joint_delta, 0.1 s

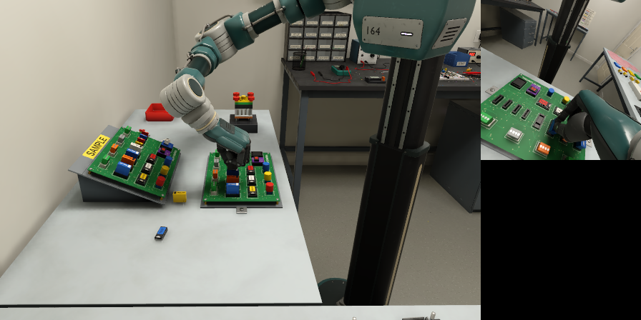R joints 48 49 -69 94 98 -96 -94, 372 -186 61, -14 -16 -98, -76 65 0, 0, tips 15 40 124, 17 51 125, 6 44 72, -10 40 64, -21 39 58. Torso joints 826. Base. Camera 876 419 456, -59 -68 -44, -76 65 1

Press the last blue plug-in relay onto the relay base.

R490493494483491508487500t503526488i505474487m500500497r500500497l501500498 T499 B500500500
